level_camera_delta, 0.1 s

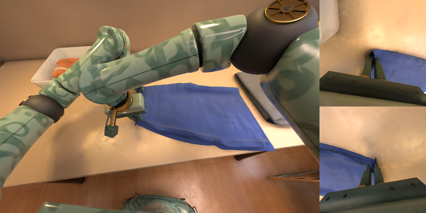R -83 371 207, 18 97 14, -98 20 -9, 10. L -88 371 349, 24 97 -3, 97 -24 8, 9. Base. Head 5 55. Camera 388, 0 82 57, 100 0 0

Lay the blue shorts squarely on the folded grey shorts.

R502504500500500499496 L502504501500500500496 B500500500
